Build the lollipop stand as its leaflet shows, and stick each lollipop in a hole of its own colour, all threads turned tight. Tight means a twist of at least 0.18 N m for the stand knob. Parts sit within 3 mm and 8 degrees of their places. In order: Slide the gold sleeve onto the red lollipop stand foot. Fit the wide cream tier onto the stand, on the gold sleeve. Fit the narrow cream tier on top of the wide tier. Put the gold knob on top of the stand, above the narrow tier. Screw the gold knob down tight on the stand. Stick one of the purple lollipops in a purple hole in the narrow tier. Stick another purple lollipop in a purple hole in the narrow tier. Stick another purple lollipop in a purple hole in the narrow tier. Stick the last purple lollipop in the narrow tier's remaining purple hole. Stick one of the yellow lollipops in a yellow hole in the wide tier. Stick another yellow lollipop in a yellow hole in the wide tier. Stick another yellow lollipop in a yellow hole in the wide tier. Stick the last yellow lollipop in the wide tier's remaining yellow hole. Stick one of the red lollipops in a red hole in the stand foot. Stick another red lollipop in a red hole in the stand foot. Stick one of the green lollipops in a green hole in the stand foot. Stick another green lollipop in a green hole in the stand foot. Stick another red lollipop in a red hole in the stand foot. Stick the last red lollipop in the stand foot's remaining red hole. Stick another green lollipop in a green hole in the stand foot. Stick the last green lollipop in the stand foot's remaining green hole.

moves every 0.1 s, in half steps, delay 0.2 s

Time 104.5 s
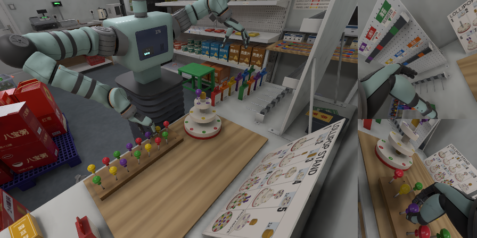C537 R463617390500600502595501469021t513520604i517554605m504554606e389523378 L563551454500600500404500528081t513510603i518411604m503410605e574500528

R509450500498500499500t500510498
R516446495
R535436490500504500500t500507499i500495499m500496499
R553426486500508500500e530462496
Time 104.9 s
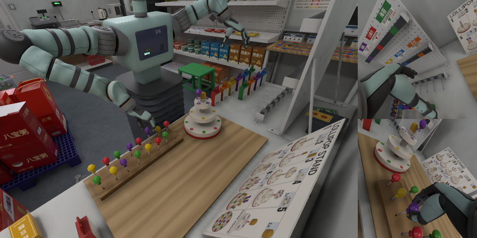C537 R464607390500600499595500469019t513521604i518553605m503554605e386517380 L563551454500600500404500528081t513510603i518411604m503410605e574500528

R565424490500514500500m500497499e549458490
R572428494500520500500
R576434503500522500500
R581438511500524500500
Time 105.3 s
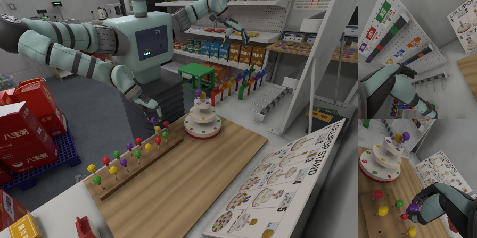C537 R476593387500600500592500461019t513521604i518553605m503554605e395509379 L563551454500600500404500528081t513510603i518411604m503410605e574500528

R583446519498526499500
R585454529498528499500t501510498i499494498
R586462538500528500500t501511497m500496499e622456515
R585470545500528500500i499493498
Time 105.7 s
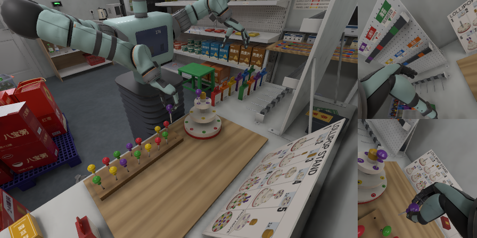C537 R494581389500600500583500444019t513521604i518553605m503554605e417500377 L563551454500600500404500528081t513510603i518411604m503410605e574500528

R583480553498528499500t501511497
R580486558499526497500
R575492562499522497500
R569496566499520497500
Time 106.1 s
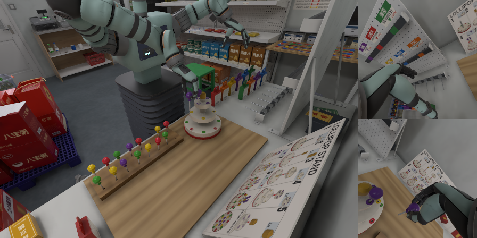C537 R514576400499600500569500427019t513522604i518553605m503554606e445493386 L563551454500600500404500528081t513510603i518411604m503410605e574500528

R556500556500516500500
R539502542500510500500
R517500523
R503498506
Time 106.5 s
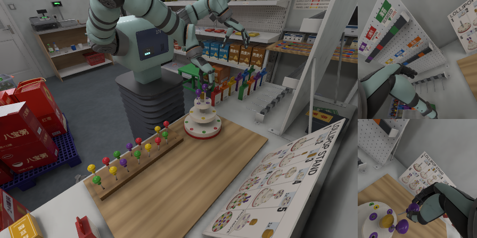C537 R528576412499600499558500418019t513522604i518553605m503554606e463492397 L563551455500600500404500528081t513510603i518411604m503410605e574500528

R496498498501500498500t500509498i500494498
Rt500507499i500495499
hold
R496502500m501497499
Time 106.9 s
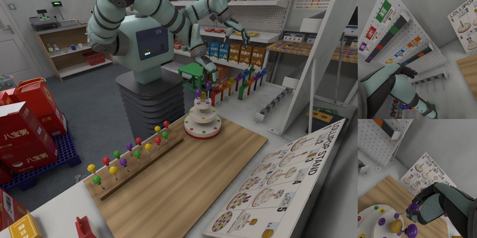C537 R530576414500600500557500418019t513522604i518553605m503554606e464492398 L563551454500600500404500528081t513510603i518411604m503410605e574500528

R496510498498500499500t500508498
R496516498
R496518500
R496510500
